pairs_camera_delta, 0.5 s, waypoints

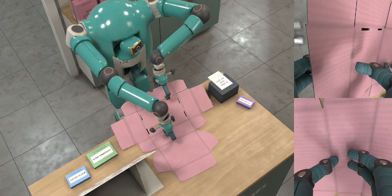R 117 186 1695, 25 59 77, -45 -63 63, 15, tips 0 -17 146, 12 16 146, -12 15 147. L 90 -12 1784, 19 78 60, 41 49 -77, 39, tips 0 29 130, 12 -28 131, -12 -28 130. Base. Camera 1459, -8 -63 -77

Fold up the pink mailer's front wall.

R: position x=-1 y=-4 z=-2 rotation rx=+0.1 ry=+0.1 rz=-0.1 grip=+17 thumb thumb_x=+0 thumb_y=-8 thumb_z=+0 index index_x=+0 index_y=+18 index_z=+2 middle middle_x=+0 middle_y=+9 middle_z=+0 | L: position x=+0 y=+6 z=+11 grip=-1 thumb thumb_x=+0 thumb_y=+0 thumb_z=+0 index index_x=+0 index_y=+0 index_z=+0 middle middle_x=+0 middle_y=+0 middle_z=+0 | base forward=+0 left=+0 turn_left=+0.0
